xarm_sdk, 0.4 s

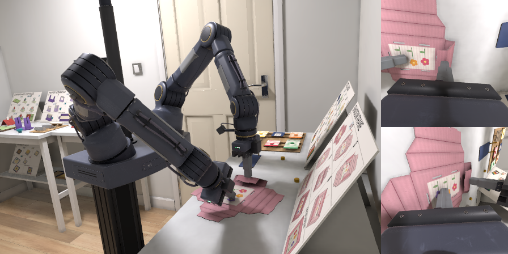R 489 -60 815, 1 72 -69, 1 69 72, 0. L 490 56 838, 0 1 -100, 2 100 1, 0. Base. Camera 899 -747 1216, -60 77 -22, 80 60 -10
right.set_servo_cartesian([489.4, -59.5, 814.9, 133.7, 0.1, 179.4])
right.set_gripper_position(0)
left.set_servo_cartesian([490.3, 56.5, 838.2, 179.7, -0.1, 179.0])
left.set_gripper_position(0)
base.move(0.0, 0.0, 0.0)

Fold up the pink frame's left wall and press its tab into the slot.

right.set_servo_cartesian([488.5, -60.6, 804.3, 134.9, -0.2, 179.3])
left.set_servo_cartesian([491.5, 83.1, 850.6, 185.3, 0.2, 179.0])
left.set_gripper_position(232)
base.move(0.1, 0.0, 0.0)
